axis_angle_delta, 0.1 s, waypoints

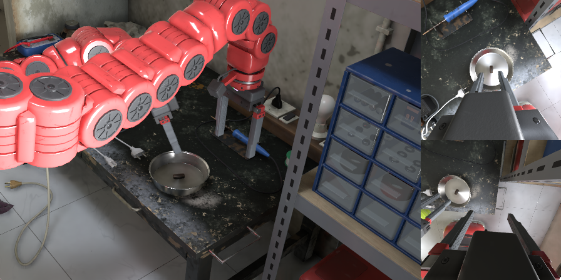R 651 -257 238, 0 0 -100, 0 -100 0, 80. L 648 -76 123, 32 -16 -93, -45 -89 0, 33. Camera -15 -830 858, 59 56 -58, 74 -67 10

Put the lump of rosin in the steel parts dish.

done
